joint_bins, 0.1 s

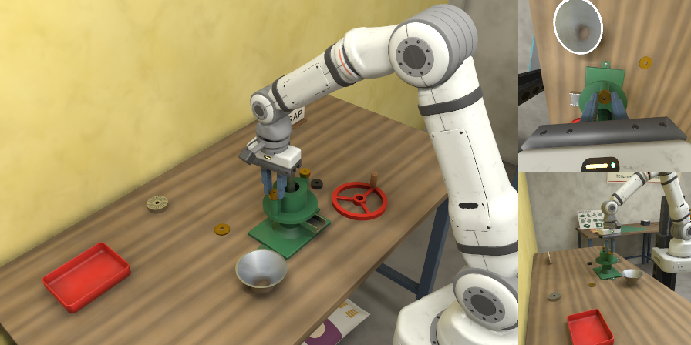R joints 71 22 107 0 51 -101, 217 -469 979, 0 1 -100, 49 -87 -1, 24. Torso joints 481. Base. Camera 644 321 1709, -35 -72 -60, -88 46 -3

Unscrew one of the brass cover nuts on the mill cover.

128 128 128 128 128 85 0 128 128 128 128
